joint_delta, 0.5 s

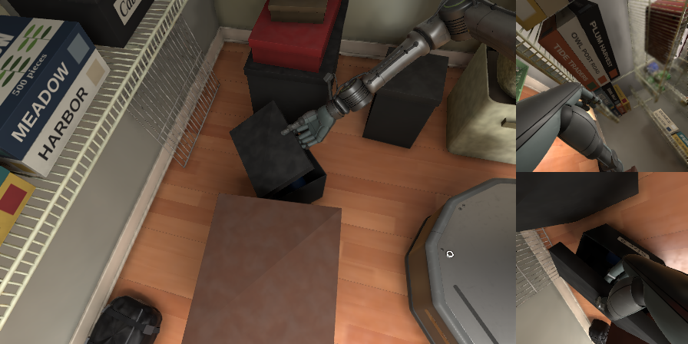R joints -36 63 106 18 -19 -141, 394 -696 267, 99 -9 -7, -8 -14 -99, 0, tips 17 49 146, 24 67 146, 1 64 148, -14 60 141, -32 74 129. L joints -30 35 134 5 -3 121, 423 332 461, 62 -77 12, -78 -63 1, 114, tips 18 13 147, 25 -124 148, 5 -125 149, -15 -125 145, -33 -123 122. Torso joints 193. Camera 638 -150 1138, -10 -46 -88, -91 40 -10

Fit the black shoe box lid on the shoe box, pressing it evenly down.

R497508492556524441500t501531485i500488495m505483490r500499500l500500500
